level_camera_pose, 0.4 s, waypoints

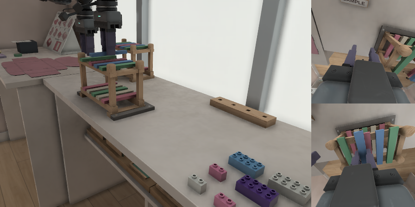R -151 135 811, 0 100 0, 61 0 -79, 21. L -264 166 974, 0 100 0, 61 0 -79, 40. Base. Camera 308, 1 36 93, 100 -2 0
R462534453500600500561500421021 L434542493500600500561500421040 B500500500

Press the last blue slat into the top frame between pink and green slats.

R457537455500600500561500421000 L434542493500600500561500421041
